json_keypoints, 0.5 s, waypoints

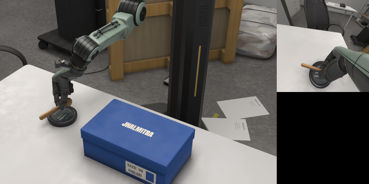R 518 377 66, 20 36 -91, 39 -88 -26, 0, tips 20 46 148, 22 68 150, 8 54 76, -14 51 67. Camera 523 1630 1000, -19 -79 -58, -97 23 0
{"arm": {"points": [493.5, 333.5, 175.5, 513.9, 385.5, 68.8, 521.6, 367.8, 63.6], "thumb": [19.7, 45.7, 148.3], "index": [21.7, 68.0, 149.7], "middle": [8.4, 53.7, 76.4], "ring": [-14.1, 50.6, 67.4]}}

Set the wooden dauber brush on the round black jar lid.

{"arm": {"points": [492.1, 339.5, 156.8, 513.9, 386.7, 48.2, 521.7, 368.8, 43.8], "thumb": [21.7, 61.1, 143.1], "index": [24.1, 52.1, 143.7], "middle": [8.3, 53.7, 76.2], "ring": [-13.6, 50.3, 67.6]}}
